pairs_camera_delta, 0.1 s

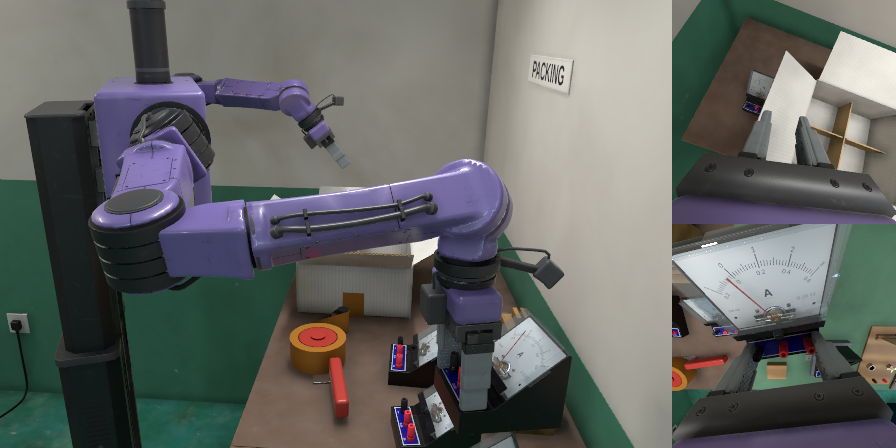R 144 176 640, 3 95 31, 12 31 -94, 73. L 19 -169 1483, 60 73 31, 9 32 -94, 34. Base. Camera 601, 1 -95 -32

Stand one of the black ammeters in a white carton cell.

R: position x=-3 y=-31 z=+63 rotation rx=+0.5 ry=-7.2 rz=-2.2 grip=-10 | L: position x=+0 y=+0 z=+0 rotation rx=+0.0 ry=+0.0 rz=+0.0 | base forward=+0 left=+0 turn_left=+0.0
